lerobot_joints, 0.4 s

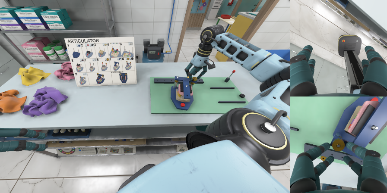R joints 94 97 -86 96 -90 98 105, 366 -546 128, 0 0 -100, 28 96 0, 35, tips 18 -26 130, 19 25 131, -19 19 130, -19 -19 130. L joints 125 65 -101 128 -65 98 -27, 350 216 214, 0 0 -100, 0 -100 0, 112, tips 19 66 131, 19 -66 131, -19 -66 131, -19 66 131. Torso joints 676. Base. Head -33 50. Camera 117 -43 512, 54 -35 -76, -55 -84 0
{"right_j1.pos": 94.4, "right_j2.pos": 97.2, "right_j3.pos": -86.1, "right_j4.pos": 96.1, "right_j5.pos": -89.5, "right_j6.pos": 98.1, "right_j7.pos": 105.4, "right_grip.pos": 31, "right_thumb_x.pos": 17.7, "right_thumb_y.pos": -26.1, "right_thumb_z.pos": 130.5, "right_index_x.pos": 18.6, "right_index_y.pos": 24.7, "right_index_z.pos": 131.1, "right_middle_x.pos": -18.6, "right_middle_y.pos": 19.0, "right_middle_z.pos": 129.8, "right_ring_x.pos": -18.6, "right_ring_y.pos": -19.0, "right_ring_z.pos": 129.8, "left_j1.pos": 125.2, "left_j2.pos": 64.8, "left_j3.pos": -100.8, "left_j4.pos": 127.6, "left_j5.pos": -65.3, "left_j6.pos": 97.7, "left_j7.pos": -26.9, "left_grip.pos": 100, "left_thumb_x.pos": 18.6, "left_thumb_y.pos": 66.1, "left_thumb_z.pos": 131.0, "left_index_x.pos": 18.6, "left_index_y.pos": -66.1, "left_index_z.pos": 131.0, "left_middle_x.pos": -18.6, "left_middle_y.pos": -66.1, "left_middle_z.pos": 131.0, "left_ring_x.pos": -18.6, "left_ring_y.pos": 66.1, "left_ring_z.pos": 131.0, "t1.pos": 676.3, "forward.pos": 0.0, "left.pos": 0.0, "turn_left.pos": 0.0, "pan.pos": -33.2, "tilt.pos": 49.7}

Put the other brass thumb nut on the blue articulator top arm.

{"right_j1.pos": 95.1, "right_j2.pos": 96.8, "right_j3.pos": -84.6, "right_j4.pos": 95.8, "right_j5.pos": -89.3, "right_j6.pos": 100.5, "right_j7.pos": 101.3, "right_grip.pos": 29, "right_thumb_x.pos": 18.0, "right_thumb_y.pos": -24.2, "right_thumb_z.pos": 131.3, "right_index_x.pos": 18.6, "right_index_y.pos": 25.0, "right_index_z.pos": 131.4, "right_middle_x.pos": -18.6, "right_middle_y.pos": 24.0, "right_middle_z.pos": 130.8, "right_ring_x.pos": -18.6, "right_ring_y.pos": -24.4, "right_ring_z.pos": 130.8, "left_j1.pos": 125.2, "left_j2.pos": 64.8, "left_j3.pos": -100.8, "left_j4.pos": 127.5, "left_j5.pos": -65.3, "left_j6.pos": 97.7, "left_j7.pos": -26.9, "left_grip.pos": 100, "left_thumb_x.pos": 18.6, "left_thumb_y.pos": 66.1, "left_thumb_z.pos": 131.0, "left_index_x.pos": 18.6, "left_index_y.pos": -66.1, "left_index_z.pos": 131.0, "left_middle_x.pos": -18.6, "left_middle_y.pos": -66.1, "left_middle_z.pos": 131.0, "left_ring_x.pos": -18.6, "left_ring_y.pos": 66.1, "left_ring_z.pos": 131.0, "t1.pos": 676.3, "forward.pos": 0.0, "left.pos": 0.0, "turn_left.pos": 0.0, "pan.pos": -33.2, "tilt.pos": 49.7}
